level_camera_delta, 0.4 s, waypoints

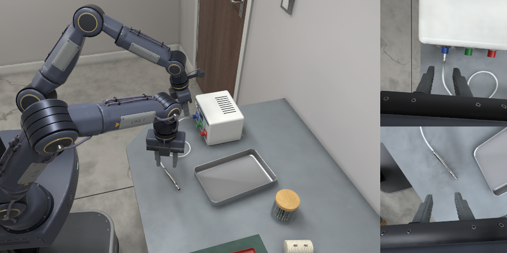R -53 810 695, 0 100 0, 100 0 -8, 40. L 3 864 1018, 16 99 4, 28 0 -96, 34. Camera 952, 2 68 73, 100 -3 0

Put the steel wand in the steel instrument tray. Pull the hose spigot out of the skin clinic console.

R523555511501443500500 L500500501500500499500
